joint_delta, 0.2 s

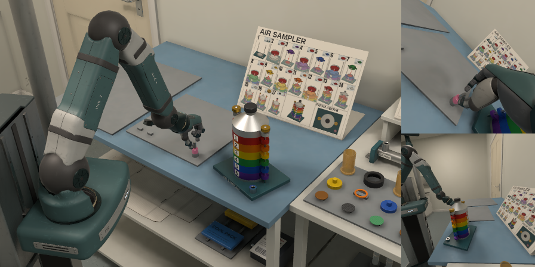R joints -69 32 127 -26 0, 232 491 66, 6 16 -99, 35 92 17, 11, tips 15 29 125, 15 65 125, 6 44 75. Torso joints 670. Base. Camera 658 -908 1085, -23 80 -56, 97 24 -6

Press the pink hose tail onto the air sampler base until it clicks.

R501519496484500500t500501499i500500500m500500500 B500500500
